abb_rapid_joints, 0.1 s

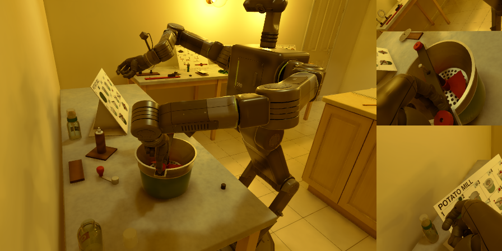R joints 120 57 -118 123 -137 86 -17, 526 -295 333, 74 20 -64, 25 -97 0, 27, tips 16 17 106, 16 76 107, 6 44 74, -10 40 66, -22 39 60. L joints 91 30 -101 58 -47 85 82, 514 172 171, 0 0 -100, 51 86 0, 22, tips 16 -27 124, 24 -64 126, 6 -65 125, -10 -40 66, -21 -39 59. Torso joints 378. Base. Camera 722 721 584, -43 -80 -43, -89 45 5
T_ROB_R: MoveAbsJ [119.7,56.8,-117.6,123.1,-137.2,85.6,-17.3], vmax, fine, tool0;
T_ROB_R: g_MoveTo 27.5;
T_ROB_R: Set_thumb [15.9,17.5,106.4];
T_ROB_R: Set_index [16.3,76.2,107.4];
T_ROB_R: Set_middle [6.1,43.7,74.1];
T_ROB_R: Set_ring [-10.0,40.3,66.3];
T_ROB_R: Set_little [-21.5,38.8,59.8];
T_ROB_L: MoveAbsJ [91.0,30.5,-101.2,57.9,-46.6,85.2,81.8], vmax, fine, tool0;
T_ROB_L: g_MoveTo 22.4;
T_ROB_L: Set_thumb [16.1,-27.3,124.1];
T_ROB_L: Set_index [23.7,-64.3,125.7];
T_ROB_L: Set_middle [6.3,-65.0,125.2];
T_ROB_L: Set_ring [-9.8,-40.2,65.6];
T_ROB_L: Set_little [-21.4,-39.4,58.9];
Set_torso [378.1];
Set_base [0.0,0.0,0.0];

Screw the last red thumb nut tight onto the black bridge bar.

T_ROB_R: MoveAbsJ [119.8,56.9,-117.6,123.2,-137.3,85.6,-17.3], vmax, fine, tool0;
T_ROB_R: g_MoveTo 27.6;
T_ROB_R: Set_thumb [15.9,17.2,106.2];
T_ROB_R: Set_index [16.8,76.9,107.3];
T_ROB_R: Set_middle [6.1,43.9,74.3];
T_ROB_R: Set_little [-21.3,38.7,59.8];
T_ROB_L: MoveAbsJ [90.2,18.4,-102.1,42.1,-51.8,105.1,53.3], vmax, fine, tool0;
T_ROB_L: g_MoveTo 5.6;
T_ROB_L: Set_thumb [17.1,-48.3,118.1];
T_ROB_L: Set_index [21.7,-53.3,121.7];
T_ROB_L: Set_middle [5.3,-54.0,121.2];
T_ROB_L: Set_ring [-9.8,-39.9,63.0];
T_ROB_L: Set_little [-20.6,-39.4,56.1];
Set_base [0.0,0.1,0.0];
